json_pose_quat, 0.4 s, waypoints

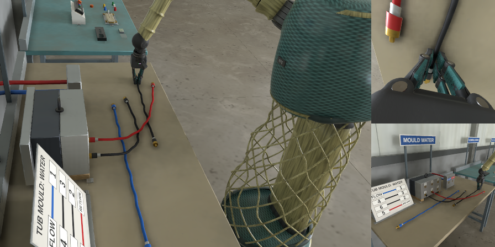R 686 -560 20, 1 -9 -100, 100 -4 1, 12. Camera 1036 1191 925, -30 -78 -54, -95 28 12
{"arm": {"position": [0.686, -0.560, 0.020], "rotation": [0.037, 0.722, 0.690, -0.029], "gripper": 0.012}}

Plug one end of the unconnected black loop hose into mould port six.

{"arm": {"position": [0.687, -0.559, 0.035], "rotation": [0.038, 0.722, 0.690, -0.027], "gripper": 0.000}}
